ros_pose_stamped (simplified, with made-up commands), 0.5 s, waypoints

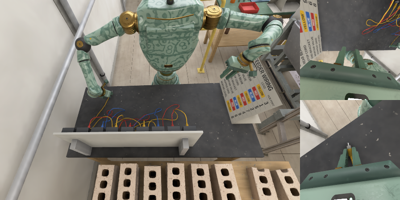R 259 -462 15, -46 18 -87, 36 93 0, 13. L 373 294 313, -1 -34 -94, -5 -94 34, 26. Base. Camera 893 -73 969, -51 -6 -86, 0 100 -7
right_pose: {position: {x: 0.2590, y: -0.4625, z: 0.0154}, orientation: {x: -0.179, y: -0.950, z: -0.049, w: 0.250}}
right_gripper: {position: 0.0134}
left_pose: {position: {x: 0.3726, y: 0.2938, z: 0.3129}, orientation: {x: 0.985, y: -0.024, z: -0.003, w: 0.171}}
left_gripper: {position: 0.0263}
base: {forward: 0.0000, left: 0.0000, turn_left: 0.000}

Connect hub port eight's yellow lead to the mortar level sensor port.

right_pose: {position: {x: 0.2917, y: -0.4649, z: 0.1258}, orientation: {x: -0.396, y: -0.881, z: -0.114, w: 0.233}}
right_gripper: {position: 0.0000}
left_pose: {position: {x: 0.3731, y: 0.2931, z: 0.3130}, orientation: {x: 0.985, y: -0.024, z: -0.003, w: 0.170}}
